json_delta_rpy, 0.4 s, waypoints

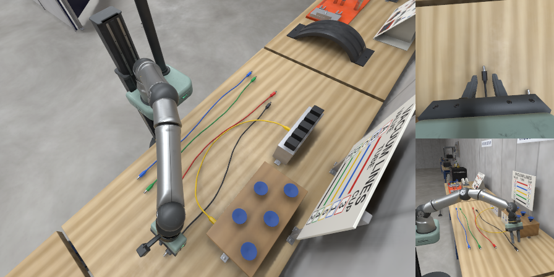R 640 -446 66, 1 -38 -93, -100 -4 0, 34. Base. Camera 793 -344 822, -37 34 -86, 74 67 -6

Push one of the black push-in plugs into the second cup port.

{"arm": {"position": {"x": 1.9, "y": -1.2, "z": -50.5}, "rotation": {"roll": 0.0, "pitch": 0.0, "yaw": 0.1}}}
